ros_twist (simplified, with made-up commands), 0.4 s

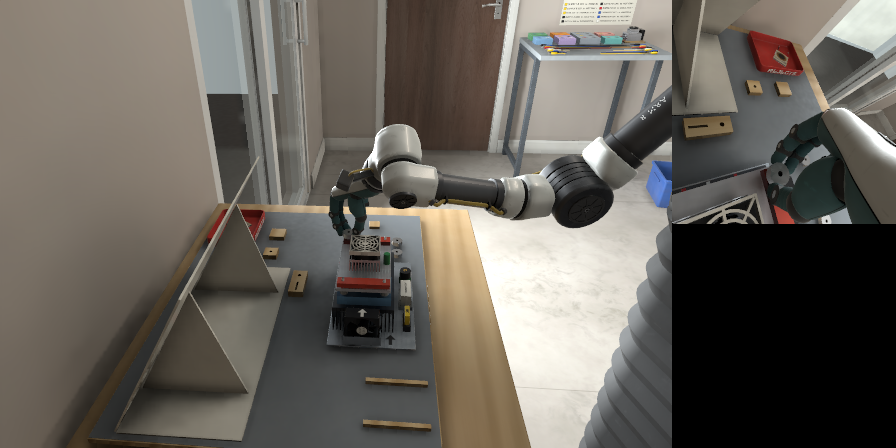R 541 -418 953, 0 1 -100, 48 -88 -1, 15, tips 14 32 124, 23 62 125, 6 61 124, -10 41 57, -22 41 52. Base. Camera 728 378 1466, -17 -84 -52, -98 21 -2

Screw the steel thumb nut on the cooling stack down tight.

twist: {linear: {x: -0.001, y: 0.000, z: 0.002}, angular: {x: -0.02, y: 0.00, z: -0.62}}
gripper: {position: 0.000}
thumb: {thumb_x: 0.000, thumb_y: 0.000, thumb_z: 0.000}
index: {index_x: 0.000, index_y: 0.000, index_z: 0.000}
middle: {middle_x: 0.000, middle_y: 0.000, middle_z: 0.000}
ring: {ring_x: -0.002, ring_y: 0.003, ring_z: -0.002}
little: {little_x: -0.001, little_y: 0.003, little_z: -0.003}
cmd_vel: {linear: {x: 0.000, y: 0.000}, angular: {z: 0.000}}
